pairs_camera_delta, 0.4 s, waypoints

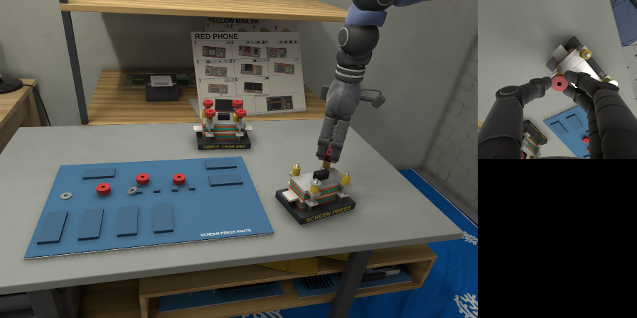R 221 -22 831, -8 85 52, -38 46 -80, 19, tips 0 -20 176, 15 21 178, -15 21 178. Base. Camera 522, 7 -85 -52

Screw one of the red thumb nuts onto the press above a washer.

position x=+2 y=+1 z=-2 rotation rx=-3.4 ry=+37.9 rz=+23.3 grip=-15 thumb thumb_x=+0 thumb_y=+13 thumb_z=-5 index index_x=+0 index_y=-9 index_z=-3 middle middle_x=+0 middle_y=-9 middle_z=-3 | base forward=+0 left=+0 turn_left=+0.0
